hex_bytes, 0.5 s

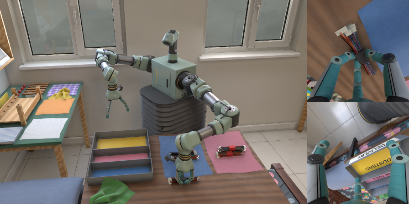R -258 809 1430, 0 100 0, 57 0 -82, 142, tips 0 -82 147, 71 41 147, -71 41 147. L 134 956 962, 0 100 0, -12 0 99, 18, tips 0 27 147, 9 -7 148, -11 -7 147. Base. Camera 973, -1 47 88, 100 2 0

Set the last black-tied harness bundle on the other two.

800800800800800800000800800800800800800800800800800800800800800800FFF8007AD7E779783C7BE86E8417BC800800800
